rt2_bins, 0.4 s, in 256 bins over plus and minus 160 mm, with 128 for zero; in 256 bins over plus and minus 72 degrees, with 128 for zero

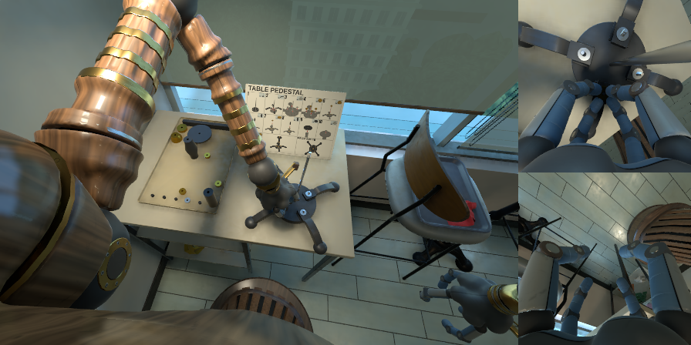R 303 -500 933, 0 0 -100, 0 100 0, 80, tips 0 -50 179, 50 0 179, 0 50 179, -50 0 179. L 470 51 936, 20 -22 -95, 27 -93 27, 16, tips 0 17 177, 21 0 178, -1 -19 178, -16 3 175. Base. Camera 99 19 1702, 52 17 -84, 31 -95 0

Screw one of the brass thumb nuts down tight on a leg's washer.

0 128 128 128 128 128 128 151 128 128 128 128 128 128 128 128 128 128 128 128 128 128 128 128 128 128 210 128 136 130 137 128 130 129 117 131 118 128 131 128 128 128
